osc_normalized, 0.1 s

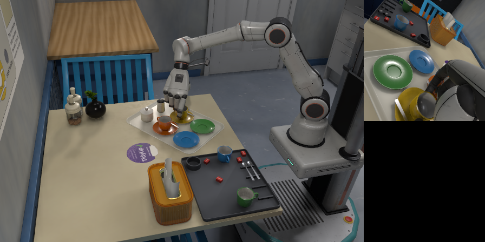R 602 -195 790, 0 -1 -100, 40 92 -1, 34, tips 21 28 164, 22 103 164, 9 64 89, -15 61 79, -31 60 72. Base. Camera 951 1082 1655, -22 -79 -57, -97 25 3

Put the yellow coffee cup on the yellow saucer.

[0.000, 0.000, 0.000, 0.000, 0.000, 0.000, 0.42, -0.002, -0.013, 0.015, 0.001, 0.010, 0.013, 0.000, -0.003, 0.029, -0.001, -0.007, 0.012, -0.002, -0.003, 0.006, 0.000, 0.000, 0.000]
